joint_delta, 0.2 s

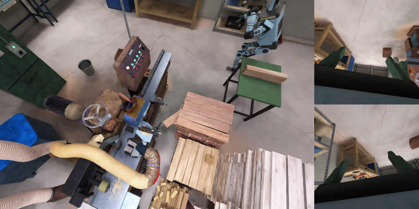R joints 153 50 -78 127 90 -98 76, 461 -200 348, 61 -1 -79, 0 100 -1, 110. L joints 136 74 -55 130 -88 103 -126, 431 338 350, 62 0 -79, 0 100 0, 110. Torso joints 320. Base. Camera 230 2587 1614, 26 -32 -91, -81 -59 -2

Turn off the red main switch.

R500500500501500500501501 L500500500500500500500500 B566515522
